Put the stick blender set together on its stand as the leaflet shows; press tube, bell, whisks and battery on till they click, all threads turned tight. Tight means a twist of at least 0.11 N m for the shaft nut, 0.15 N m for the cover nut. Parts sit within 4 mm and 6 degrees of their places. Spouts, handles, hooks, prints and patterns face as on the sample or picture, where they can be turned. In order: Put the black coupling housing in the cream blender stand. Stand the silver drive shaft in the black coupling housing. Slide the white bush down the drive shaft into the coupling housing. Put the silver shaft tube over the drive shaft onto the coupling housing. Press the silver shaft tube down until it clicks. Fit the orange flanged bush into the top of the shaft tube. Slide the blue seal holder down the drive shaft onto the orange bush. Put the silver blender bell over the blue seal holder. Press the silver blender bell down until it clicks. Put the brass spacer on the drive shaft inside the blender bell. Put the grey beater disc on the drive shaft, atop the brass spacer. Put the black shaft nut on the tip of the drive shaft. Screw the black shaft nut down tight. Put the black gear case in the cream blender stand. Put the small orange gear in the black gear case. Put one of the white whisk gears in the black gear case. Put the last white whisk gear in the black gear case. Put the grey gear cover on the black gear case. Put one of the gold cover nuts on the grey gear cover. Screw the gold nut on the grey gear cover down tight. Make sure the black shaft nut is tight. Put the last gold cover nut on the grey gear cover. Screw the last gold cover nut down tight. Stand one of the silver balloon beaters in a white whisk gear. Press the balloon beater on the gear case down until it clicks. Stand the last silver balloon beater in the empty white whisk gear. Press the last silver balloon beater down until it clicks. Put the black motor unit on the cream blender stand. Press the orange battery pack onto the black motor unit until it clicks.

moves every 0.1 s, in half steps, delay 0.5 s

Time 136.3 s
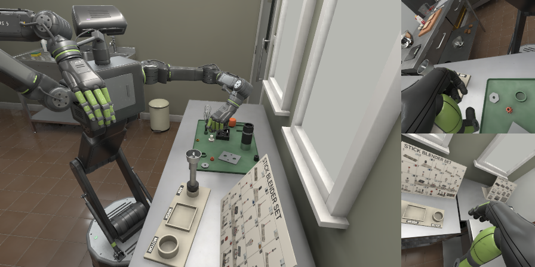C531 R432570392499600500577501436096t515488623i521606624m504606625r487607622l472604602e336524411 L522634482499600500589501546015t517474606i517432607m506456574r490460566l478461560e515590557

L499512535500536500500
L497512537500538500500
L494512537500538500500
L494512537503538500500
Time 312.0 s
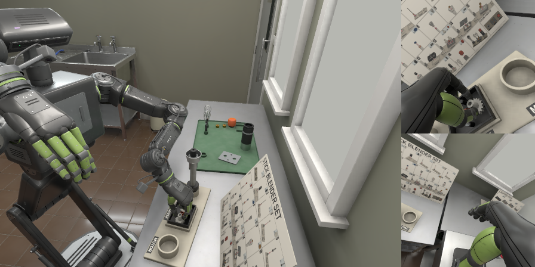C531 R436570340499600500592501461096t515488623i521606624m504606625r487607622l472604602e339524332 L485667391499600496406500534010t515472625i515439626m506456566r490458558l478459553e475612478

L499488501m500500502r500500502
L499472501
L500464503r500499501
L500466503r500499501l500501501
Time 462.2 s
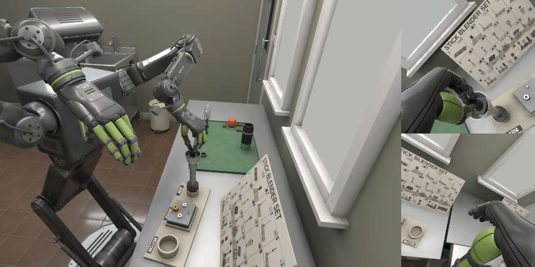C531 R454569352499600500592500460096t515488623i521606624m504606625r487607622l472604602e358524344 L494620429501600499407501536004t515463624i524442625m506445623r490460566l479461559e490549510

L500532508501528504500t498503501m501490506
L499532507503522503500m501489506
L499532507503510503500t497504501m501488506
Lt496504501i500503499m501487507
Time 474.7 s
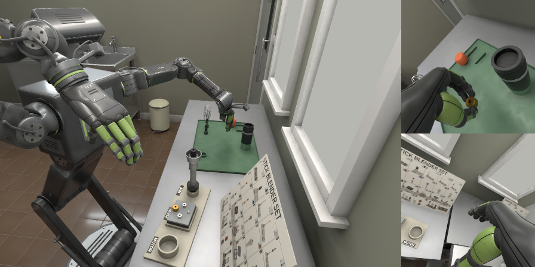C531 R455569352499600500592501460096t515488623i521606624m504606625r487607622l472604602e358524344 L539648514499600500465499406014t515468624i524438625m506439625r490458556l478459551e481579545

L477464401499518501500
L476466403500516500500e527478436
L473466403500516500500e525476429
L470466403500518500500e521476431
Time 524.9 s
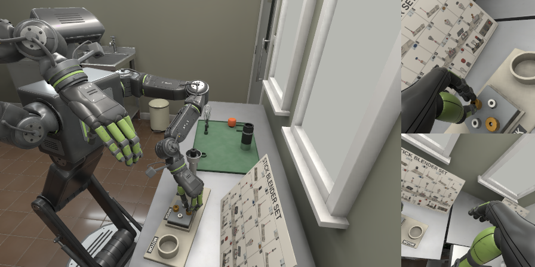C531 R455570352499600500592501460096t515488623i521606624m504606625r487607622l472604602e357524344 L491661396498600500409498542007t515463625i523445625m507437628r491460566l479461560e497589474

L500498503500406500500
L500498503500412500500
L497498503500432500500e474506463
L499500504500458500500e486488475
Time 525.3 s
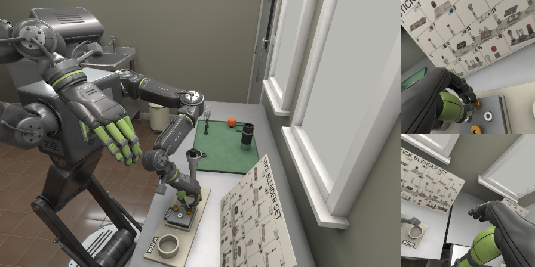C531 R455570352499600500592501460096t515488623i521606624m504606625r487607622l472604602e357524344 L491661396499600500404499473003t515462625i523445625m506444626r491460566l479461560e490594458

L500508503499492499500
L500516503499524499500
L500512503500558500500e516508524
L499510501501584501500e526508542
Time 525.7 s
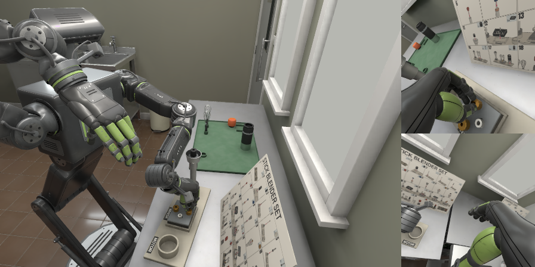C531 R455570352499600500592501460096t515488623i521606624m504606625r487607622l472604602e358524344 L491661396498600500442499418003t515462625i523445625m506444625r491460566l479461560e484600449

L499510501500594500500i501498501
L499510501499596501500t500500499
L497510503500598503500t500499499m500498501
L497510503501598501500i501497502
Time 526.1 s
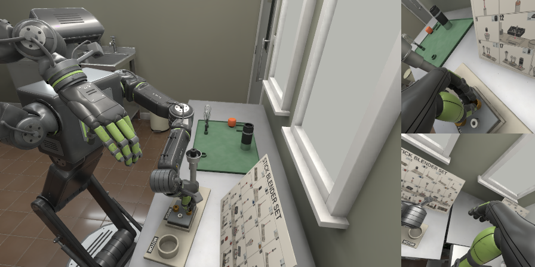C531 R455569352499600500592501460096t515488623i521606624m504606625r487607622l472604602e358524345 L492662396500600500440499420002t515463625i523445624m506445625r491460566l479461560e485599451

L496510501501598501500m501498502
L494510503501598501500i501496502
L494510506501598501500i502495502e520482576
L494512506501594501500i502494502m500498501e516478572
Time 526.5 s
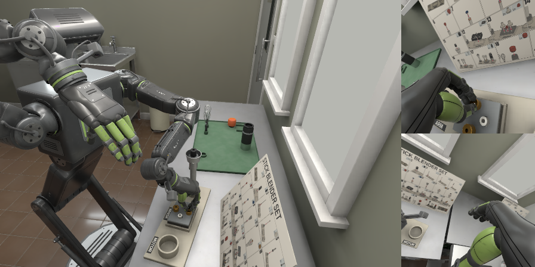C531 R455569352499600500592501460096t515488623i521606624m504606625r487607622l472604602e358524344 L492662396499600499403499475002t515463624i523446624m506445624r491460566l479461560e492595463

L494512506499574501500e509484551
L494510506499544501500i501493502m500497501
L494500506501512501500
L494490503501490501500
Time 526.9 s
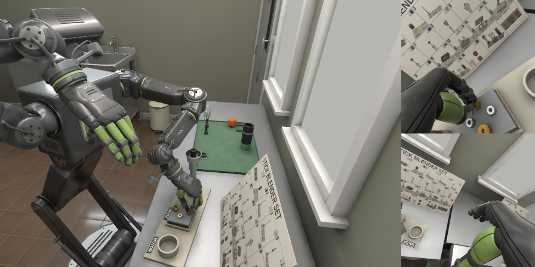C531 R455570352499600500592501460096t515488623i521606624m504606625r487607622l472604602e358524344 L492662396499600500411499545001t515462624i523447625m507445625r491460566l479461560e498590478

L496490501500488500500i501494501
Li500502499m500501499
Li499504498m500502499
Li499504499
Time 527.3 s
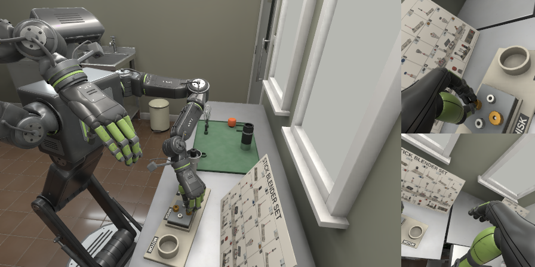C531 R455570352499600500592501460096t515488623i521606624m504606625r487607622l472604602e358524344 L492662396499600499438500579002t515462624i523445625m507444625r491460566l479461560e499586486

L500498503500498500500
L501498501501486499500
L500500500501466499500
L499500501500434500500e490518448
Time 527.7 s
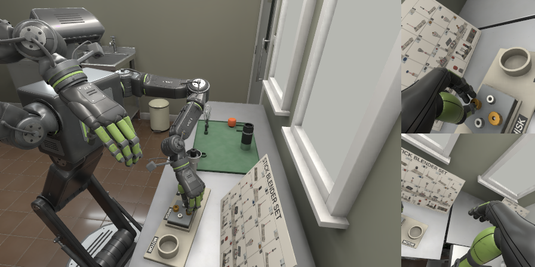C531 R455570352499600500592501460096t515488623i521606624m504606625r487607622l472604602e357524344 L491661396498600499433499575005t515462624i524441626m507443626r491460566l479461560e499587485

L499498501500408500500
L497498500500394500500e474528412
L497498500501390499500
L499498501501390499500
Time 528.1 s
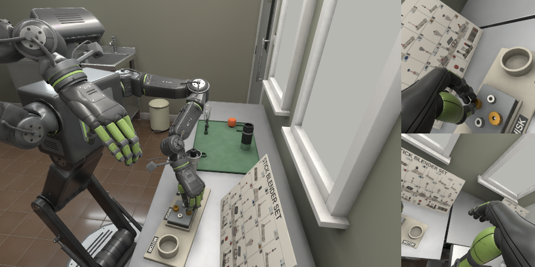C531 R455570352499600500592501460096t515488623i521606624m504606625r487607622l472604602e357524344 L491661396499600500428499569003t515462624i523444626m507444625r491460566l479461560e499588482

L500498503500390500500e460532427
L500498503501392499500
L499498501501398499500e457518435
L497500503500424500500e472498455
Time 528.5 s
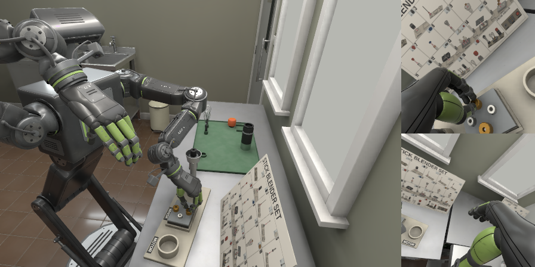C531 R455570352499600500592501460096t515488623i521606624m504606625r487607622l472604602e357524344 L491661396498600500400498507003t515462624i523444626m507444625r491460566l479461560e494594465

L500498503499454499500
L500506503499492499500e496494493
L500516503500524500500e504496507
L500512503500558500500e517502525
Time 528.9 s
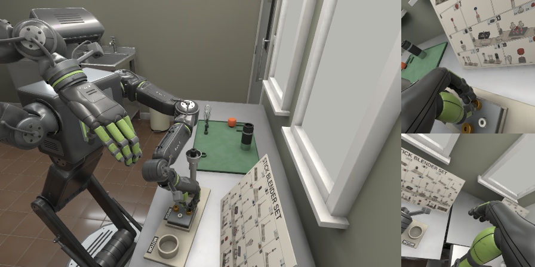C531 R455570352499600500592501460096t515488623i521606624m504606625r487607622l472604602e358524344 L492661396499600501427499432003t515462624i523444626m507444625r491460566l479461560e485600451

L499510504500582500500e527508544
L499510504500590500500t499500501m500498502e531498551
L500510503501594501500
L497510503501594501500
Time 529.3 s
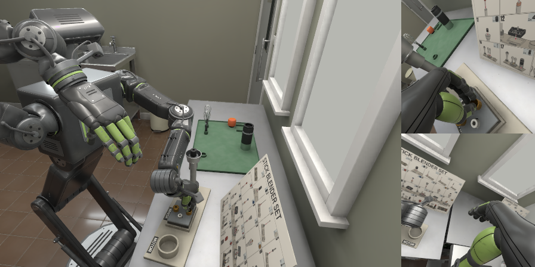C531 R455569352499600500592501460096t515488623i521606624m504606625r487607622l472604602e358524345 L492662396499600500445500416002t515462624i523444626m507445624r491460566l479461560e484599449

L499510504501594501500t499501500m500496502
L499510504501594501500i500501500m500496503
L497510506501594501500
L497510506501594501500m500495503
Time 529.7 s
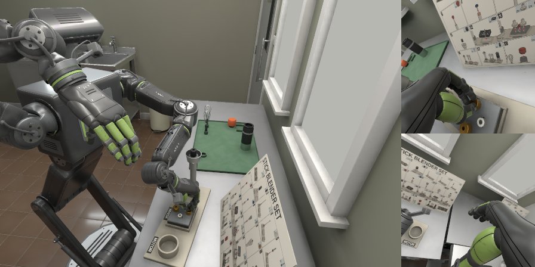C531 R455570352499600500592501460096t515488623i521606624m504606625r487607622l472604602e358524344 L492662396500600500408500460002t516462624i523444626m506446624r491460566l479461560e490597459

L497510506501590501500t498501500m500494503e516482569
L497510506499568501500i501501499e510484552
L497508506499544501500m501493504
L497498506500510500500m501492504
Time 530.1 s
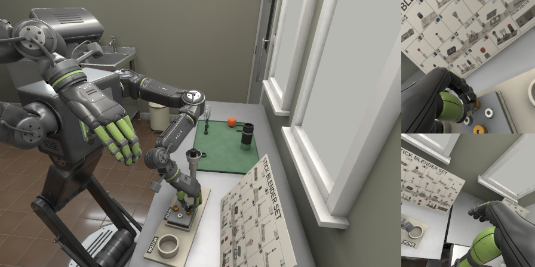C531 R455570352499600500592501460096t515488623i521606624m504606625r487607622l472604602e358524344 L492662396499600500404499528001t516462624i523444626m506447624r491460566l479461560e497592474

L497490506500476500500
L497492503500444500500t500501500i499500500m501493503e494510463
L496496501500422500500t501500500e488516441
L497496500500412497500m500503498
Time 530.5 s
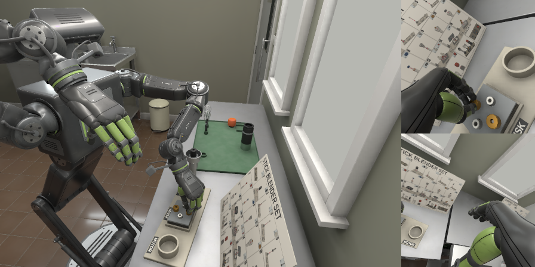C531 R455570352499600500592501460096t515488623i521606624m504606625r487607622l472604602e358524344 L492662396499600500433499574001t515462624i524445625m506447624r491460566l479461560e499587484

L499496501500410497500m499505497
L499496501500410500500e473520425
L499498501500410500500e470512428
L499496501501410499500m500501500
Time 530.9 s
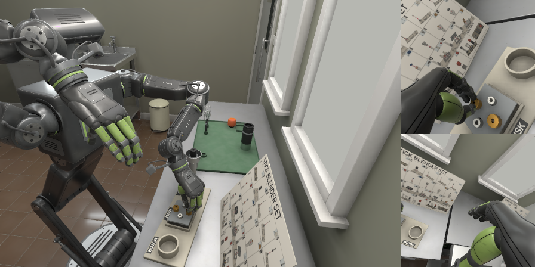C531 R455570352499600500592501460096t515488623i521606624m504606625r487607622l472604602e357524344 L491661396498600500416498555006t514463624i524445625m507439628r491460566l479461560e498590477

L499498501501410499500
L500498503500410500500
L500498503499416499500e467516451
L500498503500434497500e476492462
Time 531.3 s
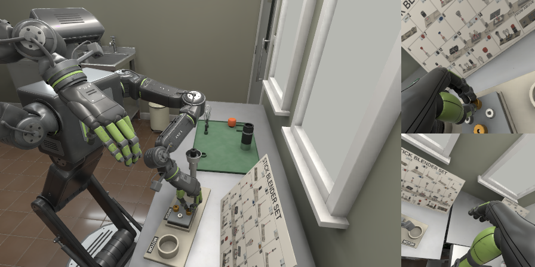C531 R455570352499600500592501460096t515488623i521606624m504606625r487607622l472604602e357524344 L492661396498600500400498490003t515463624i524445625m506443625r491460566l479461560e492594462

L499500501501458499500
L499512501500492500500e493496490
L499526504499524501500e506502508
L499522504499558501500i500499501e517514528
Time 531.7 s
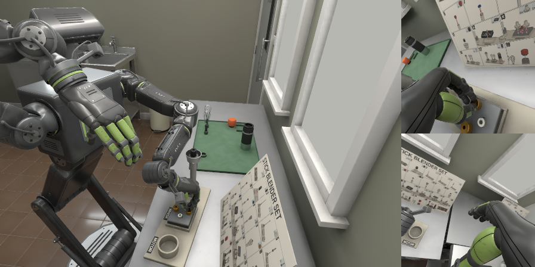C531 R455570352499600500592501460096t515488623i521606624m504606625r487607622l472604602e358524344 L492661396498600500429499430003t515463624i524445625m506444625r491460566l479461560e485600451

L497520503500582503500i501497502e524524547
L499520501500592503500t500499500m500497502e531502554
L497520500500594503500i501496502e534478554
L496520501501594504500i502495502m501497502e533482561
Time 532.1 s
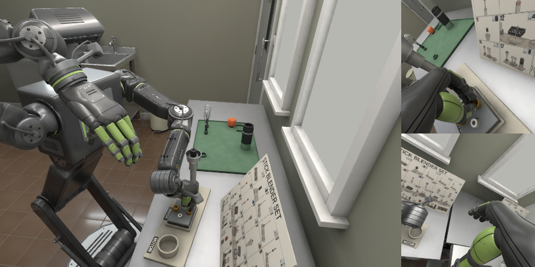C531 R455569352499600500592501460096t515488623i521606624m504606625r487607622l472604602e358524345 L492662396500600501446501416002t515463624i523446624m506445625r491460566l479461560e484599449

L494520503501594504500t499498500i502494502
L494522503501596504500i502493503m501496502
L494522503503596503500
L494520503501594501500i501496501e520482571
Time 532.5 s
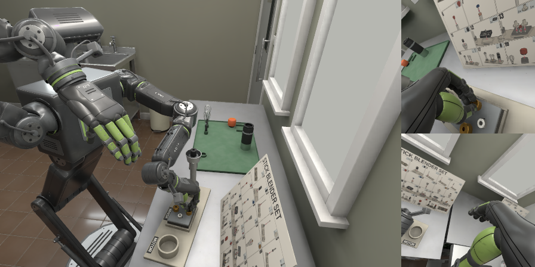C531 R455569352499600500592501460096t515488623i521606624m504606625r487607622l472604602e358524344 L492662396500600500408500460002t515463625i523448624m506446624r491460566l479461560e490597459

L497520506501590501500m500494503e516480566
L499518507501570501500t498501500i499503499e510488552
L501516507501544501500t497501500i499504499m500492504e506494534
L503502506500514500500t496503500m501491505e501494510
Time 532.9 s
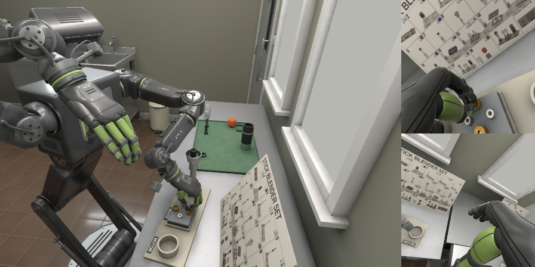C531 R455569352499600500592501460096t515488623i521606624m504606625r487607622l472604602e358524344 L492662396499600500404499527002t516461625i524442627m506446624r491460566l479461560e496592474

L503488506500490500500i499503499m501490505
L501488504500488500500t496503500
L499492504t500501500i500501499m501494502
Lt502500500m500503498
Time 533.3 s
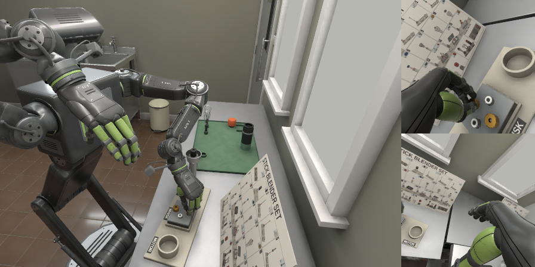C531 R454569352499600500592501460096t515488623i521606624m504606625r487607622l472604602e358524344 L491662396499600500433499574000t517460624i524441627m506448623r491460566l479461560e499587484

Lm499506498
Li500499500
Lm500503499
L500498500t500511500i500488500m500490499
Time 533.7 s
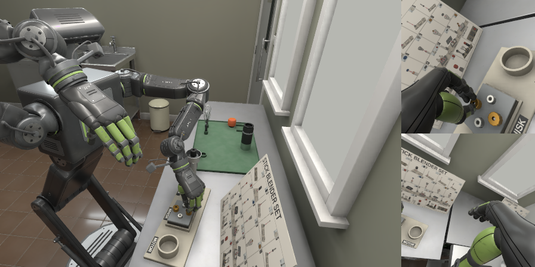C531 R455570352499600500592501460096t515488623i521606624m504606625r487607622l472604602e358524344 L492661396498600501431498572006t513463624i523445626m507439628r491460566l479461560e499586484

hold
L499498499497494500500
L499498501499482499500
L499498501500462500500m500499500
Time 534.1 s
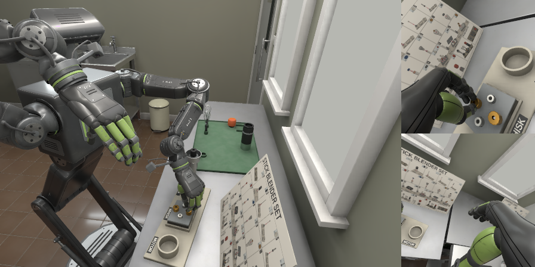C531 R455569352499600500592501460096t515488623i521606624m504606625r487607622l472604602e357524344 L491661397498600501431498573003t515463624i524445625m506444626r491460566l479461560e499586484

L499500501500438500500e490516451
L497500500500422500500
L499498501500416500500
L499498501500416500500e476524431
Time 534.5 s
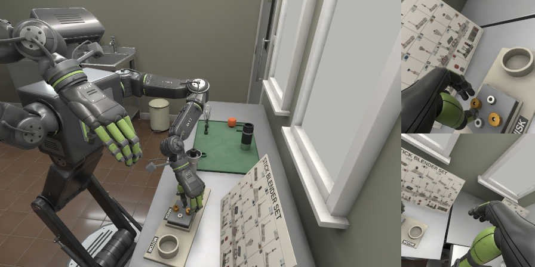C531 R455570352499600500592501460096t515488623i521606624m504606625r487607622l472604602e357524344 L491661396499600500429499570024t515473624i524433625m506434625r491460566l479461560e499587483

L499498501500416500500
L500498503501416499500
L500498503501418499500
L499498501500418500500e467522448
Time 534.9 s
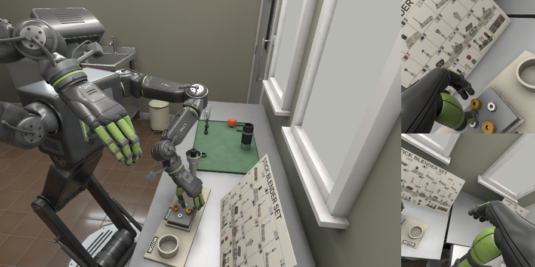C531 R455570352499600500592501460096t515488623i521606624m504606625r487607622l472604602e357524344 L491661396498600500404499529026t515474624i524433625m506433625r491460566l479461560e496592471

L499498501499416499500
L499498501499430499500e472510458
L499500504500452500500e482496468
L501502504500474500500
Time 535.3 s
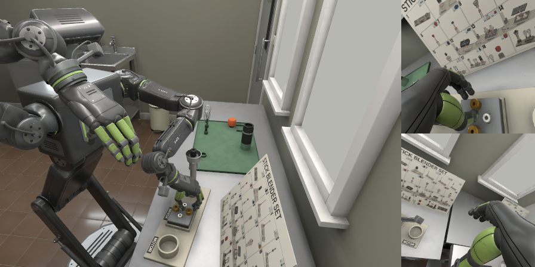C531 R455570352499600500592501460096t515488623i521606624m504606625r487607622l472604602e357524345 L492661396499600500406499466026t515474624i524433625m506433625r491460566l479461560e489598458

L500510503500490500500
L499516504
L497516503
L499512501
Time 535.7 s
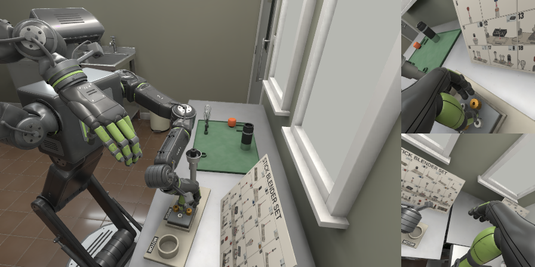C531 R455570352499600500592501460096t515488623i521606624m504606625r487607622l472604602e358524344 L492661395499600500439499421026t515474624i524433625m506433625r491460566l479461560e484600449

hold
hold
Lt500496500i500504500m500505500
hold
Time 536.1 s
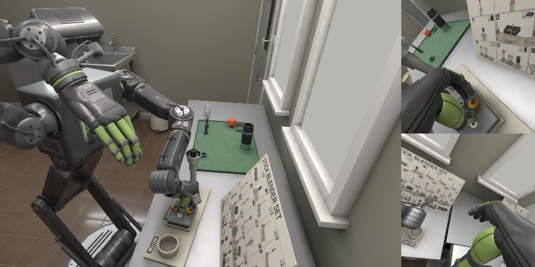C531 R455570352499600500592501460096t515488623i521606624m504606625r487607622l472604602e358524345 L492664396499600500445500416026t515474624i524433625m506433625r491460566l479461560e483602449

Lt500496500i500504500m500505500
Lt500497500i500504500m500505500
Lt500501500i500504500m501500500
Li500504500m500500499
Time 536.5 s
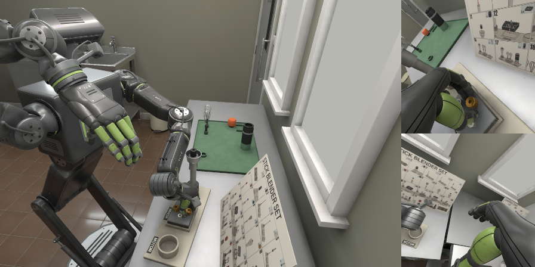C531 R455570352499600500592501460096t515488623i521606624m504606625r487607622l472604602e358524344 L492665396499600500445500417025t515473624i524433625m506433625r491460566l479461560e483602448

Lt501493498i499502499m500504498
Lt502482494i498507497m499510496r499500498l500500498
L499498501500502500500t502481494i498508497m499510496r500500497
L499502501500516500500t502480494i499509497m499510496l501500497
L501504501500530500500t501480493i499510496m500511495r500500497
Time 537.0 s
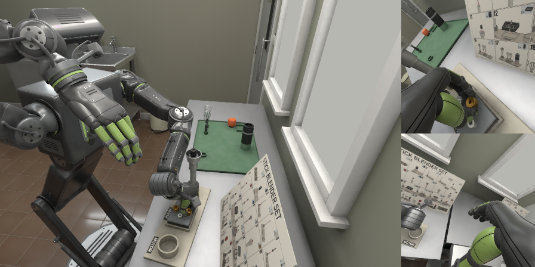C531 R455570352499600500592501460096t515488623i521606624m504606625r487607622l472604602e358524344 L492665396499600500445500417018t515471624i524439626m507438625r491460566l479461560e483602448

L503504500500534500500t501479492i499511496m500512495r500500497l501499497
L503502500500536500500t501476491i498513496m500513495
L503502497500538500500t501473489i498514495m499513494r500500497l500500498e511502520
L504504496499538501500t500471488m499514494l500500498
L504504493497538500500i497515494r500499497l500500498e511506520
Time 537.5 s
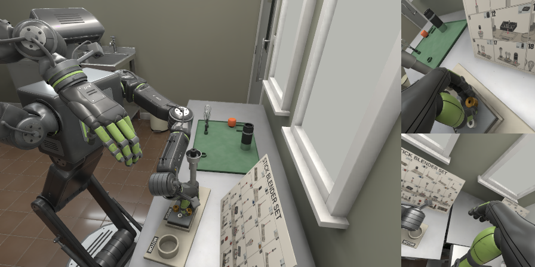C531 R455570352499600500592501460096t515488623i521606624m504606625r487607622l472604602e358524344 L492665396499600500438500421014t516468624i523439625m506439625r491460563l479461557e484602450

L504504493499538499500l500499498
L503502494497538500500
L501502493497538500500t498473488m501514493r499499499l500499499
L501504493497538500500
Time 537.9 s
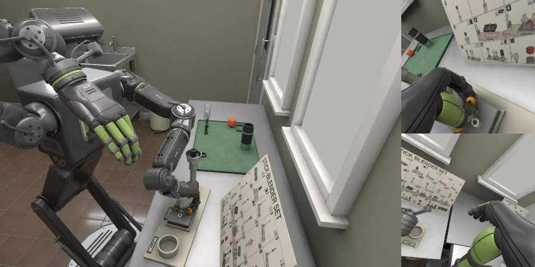C531 R455569352499600500592501460096t515488623i521606624m504606625r487607622l472604602e358524344 L492665396499600501420500441013t517468624i524439625m505441624r491460560l479461554e486601454

L501502493497538500500
L500502492497538500500t495474489i498516494r500499499l500499499
L500502492497538500500
L499502490499540501500
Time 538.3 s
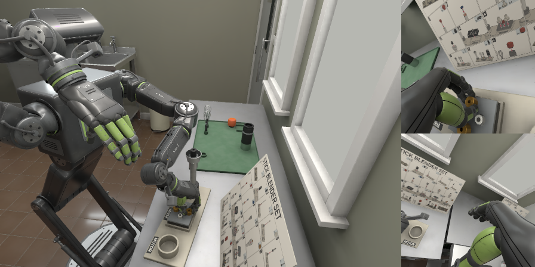C531 R454569352499600500592501460096t515488623i521606624m504606625r487607622l472604602e358524344 L491665396499600501406499465011t519466623i523439625m504441625r491459558l479460552e489600458

L499502490499540501500t492475489m502512494r500499499
L497502492497540500500
L496502490496540501500
L494502489497540503500t489474489m501510495
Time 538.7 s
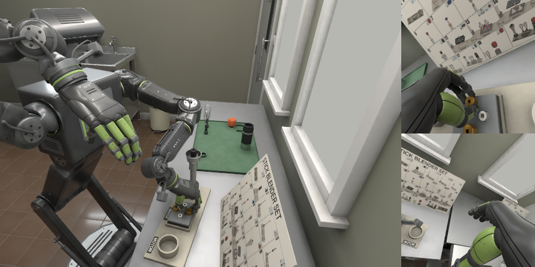C531 R455569352499600500592501460096t515488623i521606624m504606625r487607622l472604602e358524344 L491665396499600501400500491010t520465623i523439625m503442624r490458557l478459551e492598464

L493502487499540501500
L493500487497542500500t487474488
L491500489496542501500
L490500490497540503500t485474487m502508495
